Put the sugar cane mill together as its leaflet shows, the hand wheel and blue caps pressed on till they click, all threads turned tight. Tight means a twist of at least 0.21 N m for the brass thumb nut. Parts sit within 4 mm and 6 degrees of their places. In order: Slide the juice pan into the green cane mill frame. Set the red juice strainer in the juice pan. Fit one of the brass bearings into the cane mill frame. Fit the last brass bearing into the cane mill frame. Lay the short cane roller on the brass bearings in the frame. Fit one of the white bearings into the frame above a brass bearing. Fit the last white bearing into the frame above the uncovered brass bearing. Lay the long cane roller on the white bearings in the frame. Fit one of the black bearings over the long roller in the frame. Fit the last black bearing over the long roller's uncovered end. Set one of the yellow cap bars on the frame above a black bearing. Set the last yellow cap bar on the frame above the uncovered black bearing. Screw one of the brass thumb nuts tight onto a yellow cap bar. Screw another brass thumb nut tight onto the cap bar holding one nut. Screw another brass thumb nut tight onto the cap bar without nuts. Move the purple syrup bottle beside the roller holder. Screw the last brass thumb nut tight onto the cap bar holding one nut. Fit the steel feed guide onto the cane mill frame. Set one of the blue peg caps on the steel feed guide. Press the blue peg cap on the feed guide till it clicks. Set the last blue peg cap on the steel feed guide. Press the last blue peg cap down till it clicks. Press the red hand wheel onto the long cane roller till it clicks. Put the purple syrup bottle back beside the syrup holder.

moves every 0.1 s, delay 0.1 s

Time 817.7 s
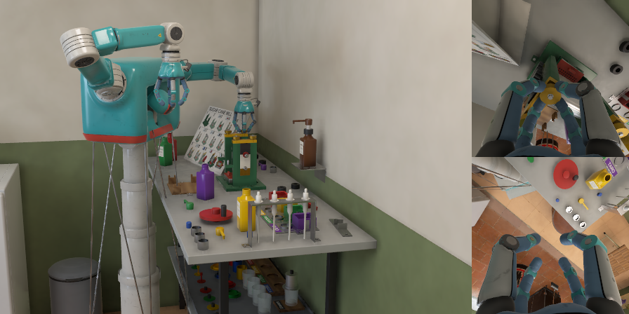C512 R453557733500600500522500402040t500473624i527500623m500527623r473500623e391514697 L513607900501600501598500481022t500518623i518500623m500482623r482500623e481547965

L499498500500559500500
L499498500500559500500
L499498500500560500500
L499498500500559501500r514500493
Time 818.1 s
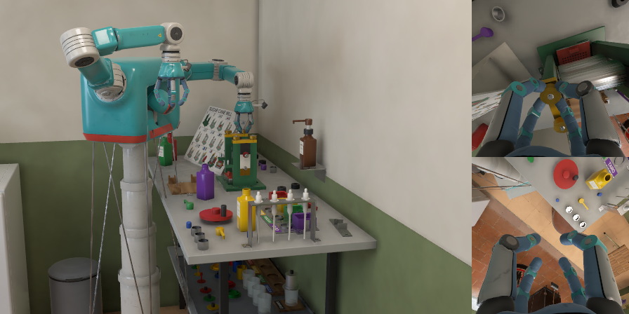C512 R453557733500600500522500402040t500473624i527500623m500527623r473500623e391514696 L513607900501600501549501413023t500518623i518500623m500482623r482500622e481547965

L499498500500560501500t500485492i480500489m500520489r517500491
L499498500500559500500t500484492i478500488m500522488r519500490
L499498500500560500500t500482490i476500486m500524486r521499488
L498498500500561501500e501496500
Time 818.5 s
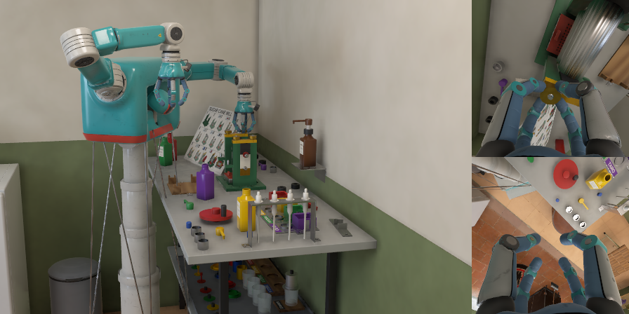C512 R453557733500600500522500402040t500473624i527500623m500527623r473500623e391514697 L514607900501600501466501406023t500518623i517500622m500481623r479500623e481547964

L497499501500562501500r524499487
L498498502500560500500i478499487
L498498502500560500500
L499499501500561500500i476499486m499525486r521499489
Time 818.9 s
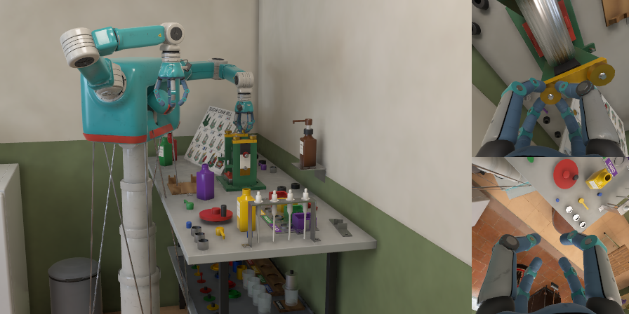C512 R453557733500600500522500402040t500473624i527500623m500527623r473500623e391514697 L513607900500600501406501467023t500516622i516500622m500480623r480500623e481546964

L500499502500561500500t500484491i478499487m499526485r524499487
L500499502500556500500i478499487m499526485r522499488
L500499501501535500500i477499486m499525485r522499488
L500499502501515500500i477499487m499525486r522499489
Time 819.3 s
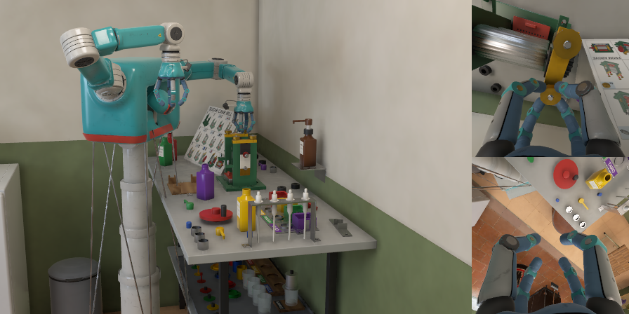C512 R453557733500600500522500402040t500473624i527500623m500527623r473500623e391514697 L512607900500600501408500538022t500515622i515500622m500480624r479500623e481546964

L503499502i480498488m498527485r523498488
Lt500486492i481498489m498527485r523498488
Lt500490494i485498492m498521489r518498492
Lt500496498i495499498m499508497r506499498
Lt500501500i501500500m500499500r499500500
Lt500502500i502500500m500498500r498500500
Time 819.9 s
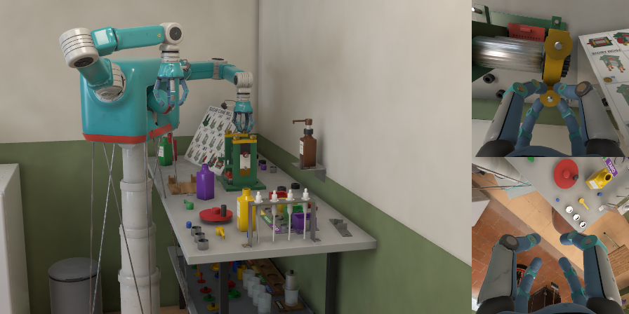C512 R453557733500600500522500402040t500473624i527500623m500527623r473500623e391514697 L512607900500600501409499541024t500516622i516500622m500478624r479500623e481546964

Lt500502500i502500500m500497500r497500500
Lt500503499i503500499m500496500r496500500
Lt500507500i507500500m500495500r495500500
Lt500509500i509500500m500497499r497500500
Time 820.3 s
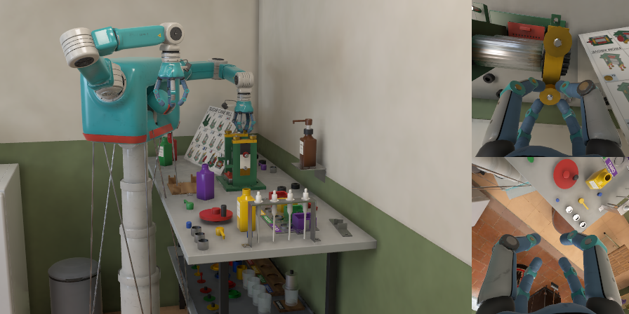C512 R453557733500600500522500402040t500473624i527500623m500527623r473500623e391514697 L513607900500600501409499542031t500520622i520500622m500475624r475500623e481546964

Lt500506501
Li504500501
Li501500501
hold
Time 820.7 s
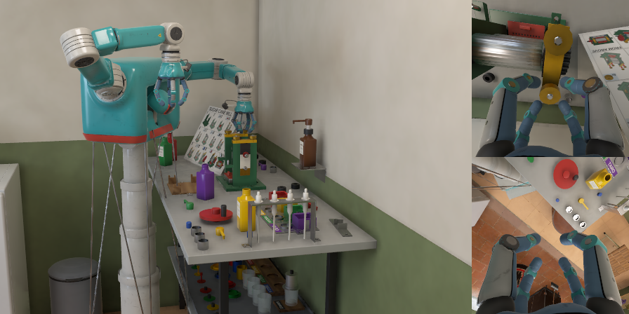C512 R453557733500600500522500402040t500473624i527500623m500527623r473500623e391514697 L513607900500600501409500541041t500527623i527500623m500473623r473500623e481546964

Li499500500
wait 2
L499492500
L499486500
L500484500
L499485500
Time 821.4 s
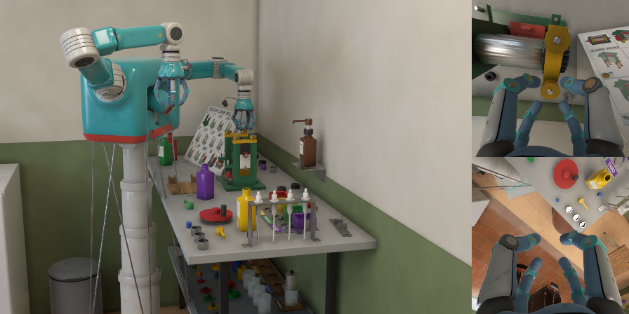C512 R453557733500600500522500402040t500473624i527500623m500527623r473500623e391514697 L513602900500600501409500541041t500527623i527500623m500473623r473500623e481544964

L499490501
hold
L500499500
hold
Rt500509500i511500500m500491500r489500500
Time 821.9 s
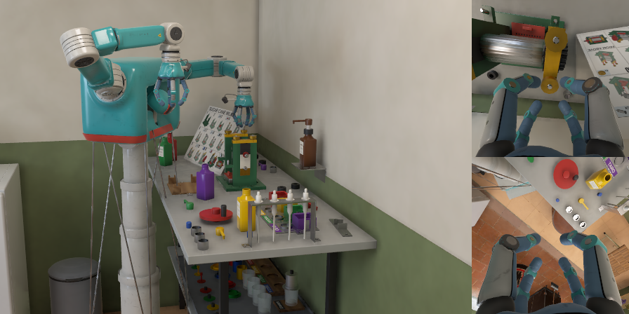C512 R453557733500600500522500402040t500473624i527500623m500527623r473500623e391514697 L513600900500600501409500541041t500527623i527500623m500473623r473500623e481543965

Rt500517499i514500500m500490501r486500499
Ri513500500m500490501
Rt500510499m500488499r492500500
Rt500504500
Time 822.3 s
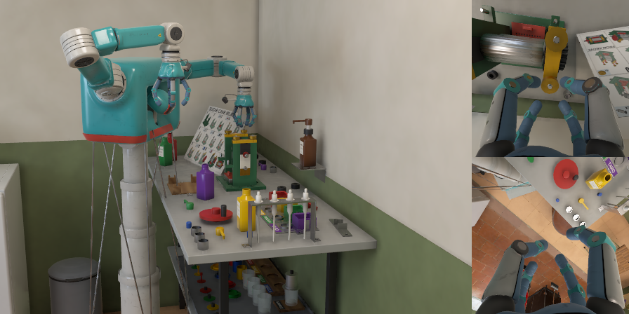C512 R453557733500600500522500402014t500489623i540500623m500517624r460500623e391514697 L513600900500600501409500541041t500527623i527500623m500473623r473500623e481543965

hold
hold
hold
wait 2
L497490501
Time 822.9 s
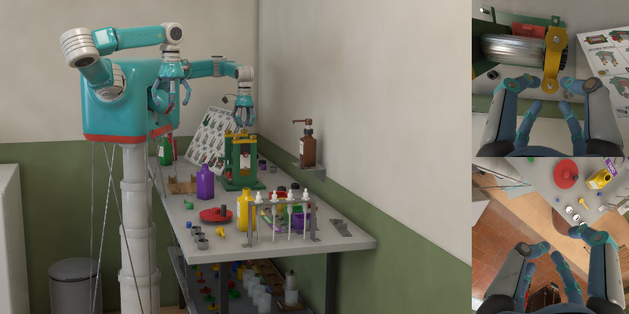C512 R453557733500600500522500402006t500490623i541500623m500510623r459500623e391514697 L513600900500600501409500541041t500527623i527500623m500473623r473500623e481543965

L495480501
L491466501
L488454501
L486447502
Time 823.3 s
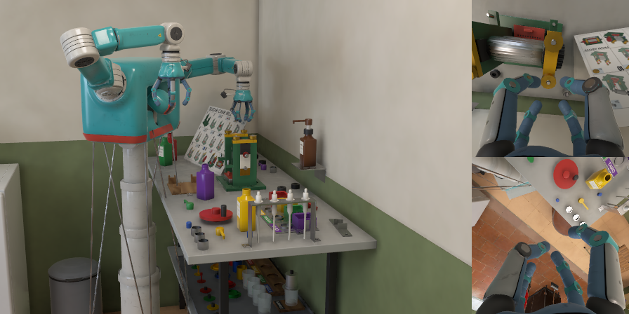C512 R453557733500600500522500402006t500490623i541500623m500510623r459500623e391514697 L511590900500600501409500542041t500527623i527500623m500473623r473500623e479537966

L485444502e491474502
L486446502
L487450501
L490462501
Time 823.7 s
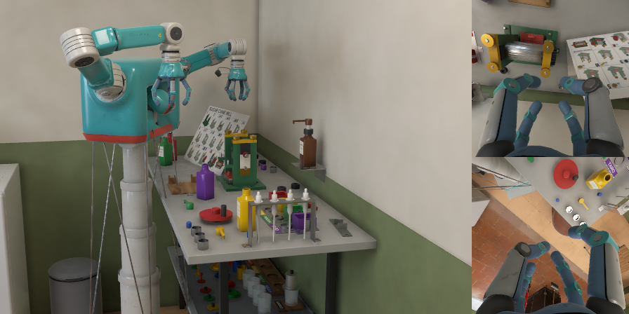C512 R453557733500600500522500402006t500490623i541500623m500510623r459500623e391514696 L504566901500600501409500542041t500527623i527500623m500473623r473500623e476527966

L494475501
L497487501
hold
hold
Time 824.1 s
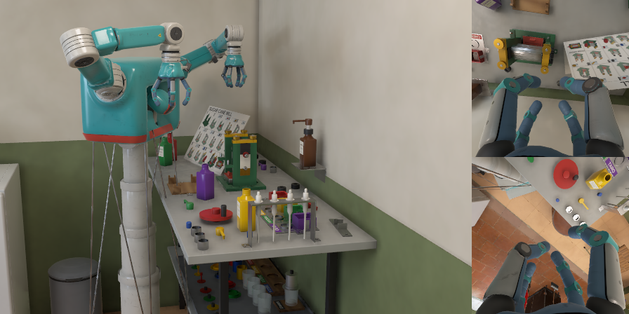C512 R453557733500600500522500402006t500490623i541500623m500510623r459500623e391514696 L502557901500600500409500542041t500527623i527500623m500473623r473500623e476525965

hold
B500500503
B500500510
B500500522
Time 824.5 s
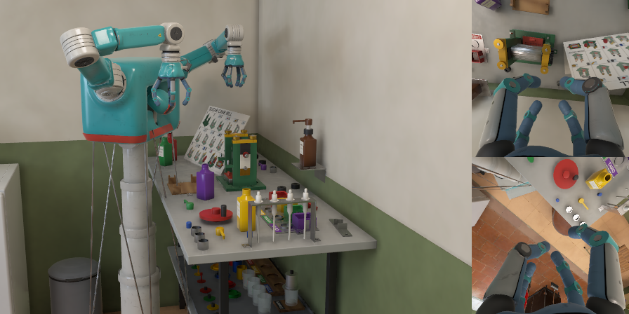C512 R455557733500600500523500403006t500490623i541500623m500510623r459500623e392514696 L501557902500600501408500540041t500527623i527500623m500473623r473500623e475525965

L498499501499499500500 B500500535
R499499501 B500501545
R501499501 L499499501500500500500 B500503553
L501499500 B500503562
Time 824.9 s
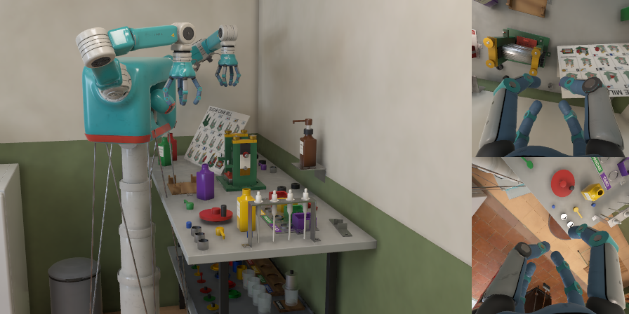C512 R466557739500600500534500406006t500490623i541500623m500510623r459500623e409514695 L493557912500600500404500529041t500527623i527500623m500473623r473500623e459525972

B500504571
B500506574
L499499501 B500508577
R501499501 B500510578
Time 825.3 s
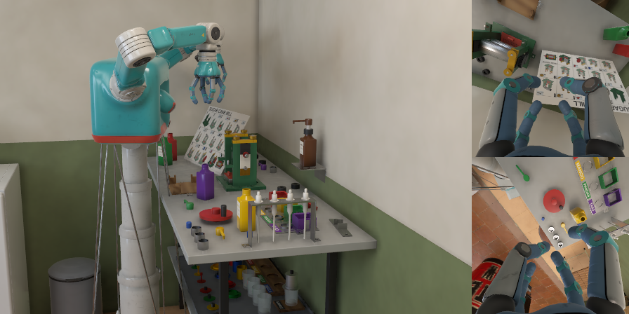C512 R489557755500600500556500417006t500490623i541500623m500510623r459500623e440514698 L472557930500600500400500505041t500527623i527500623m500473623r473500623e429525979

B500511577
B499513574
B498515569
R499499499 B498518565
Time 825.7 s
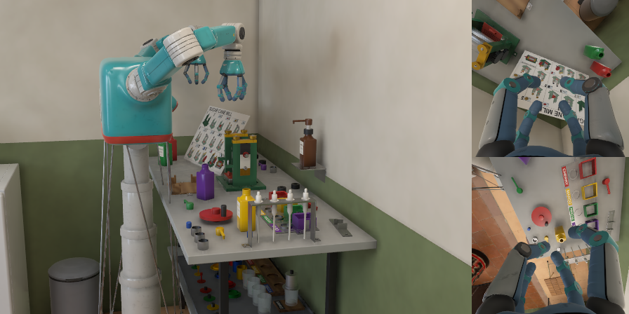C512 R504557772500600500571500430006t500490623i541500623m500510623r459500623e472514708 L454557940500600500401500486041t500527623i527500623m500473623r473500623e397525979

B498519559
B498521552
B499522544
R499499499 B500524537
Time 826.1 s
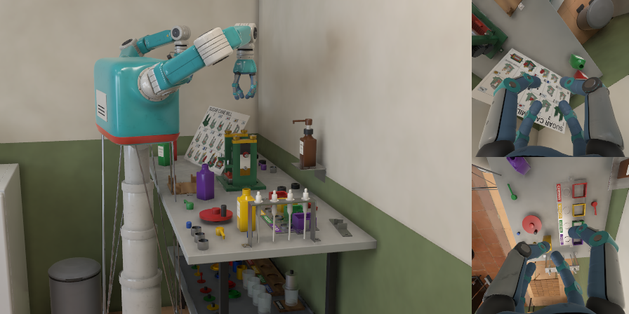C512 R513557786500600500581500441006t500490623i541500623m500510623r459500623e491514718 L438557945500600500404500471041t500527623i527500623m500473623r473500623e376525975

L501499500 B501525523
B501526513
hold
R497498498
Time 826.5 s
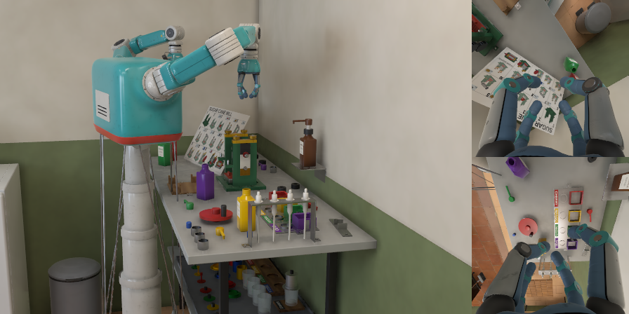C512 R515557789500600500583500444006t500490623i541500623m500510623r459500623e495514720 L434557945500600500406500467041t500527623i527500623m500473623r473500623e371525973

hold
L500499500
hold
hold
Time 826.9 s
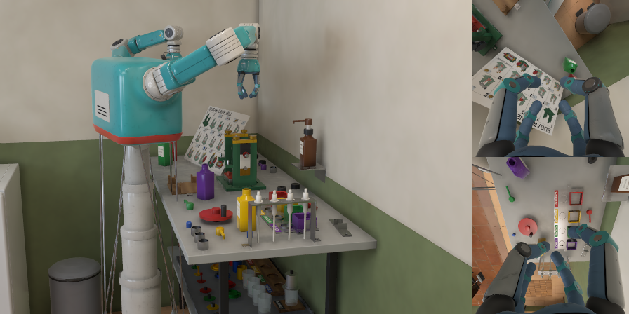C512 R515557790500600500584500445006t500490623i541500623m500510623r459500623e495514721 L433557945500600500406500466041t500527623i527500623m500473623r473500623e370525973

hold
L500499500
hold
B500500500
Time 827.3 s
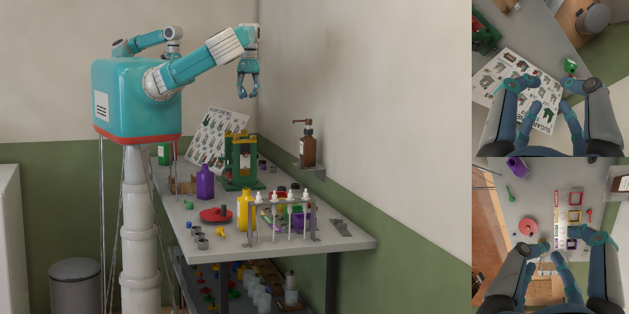C512 R515557790500600500584500445006t500490623i541500623m500510623r459500623e495514721 L433557945500600500406500466041t500527623i527500623m500473623r473500623e370525973

R503504496500499499500
R507511491500497498500
R519524483500495496500 L501499499
R530535477501493494500 L506500500500501500500
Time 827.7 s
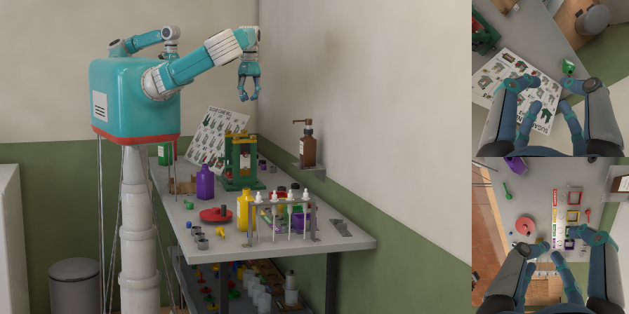C512 R521565785504600500587496450006t500490623i541500623m500510623r459500623e494516718 L433558945500600500406500466041t500527623i527500623m500473623r473500623e369525972

R534541473501492493500 L503499500
R533541473500491493500 L496498499500500500500
R534541474499490492500 L494498499
R537543475499490492500 L497499500
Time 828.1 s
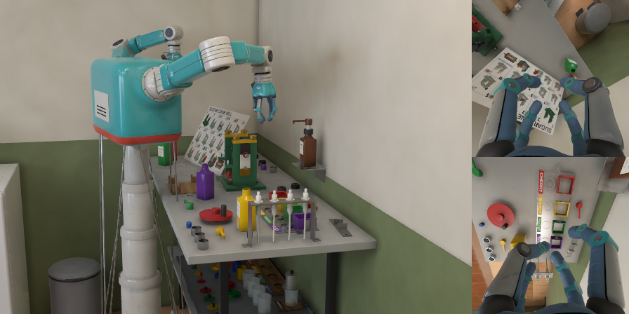C512 R534581775513599501591488460006t500490623i541500623m500510623r459500623e490520713 L433557945500600500406500467041t500527623i527500623m500473623r473500623e370526973

R538544476499490493500
R537543475499490492500
R535542474499491492500
R535542473499491492500
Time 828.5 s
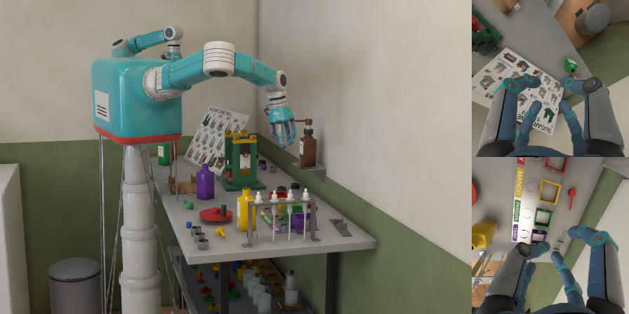C512 R551600764524597502594478474006t500490623i541500623m500510623r459500623e492524714 L433557945500600500406500467041t500527623i527500623m500473623r473500623e370525973

R536543473499491492500
R537543473498491492500
R536543474498491492500e519515512
R535543474498491492500
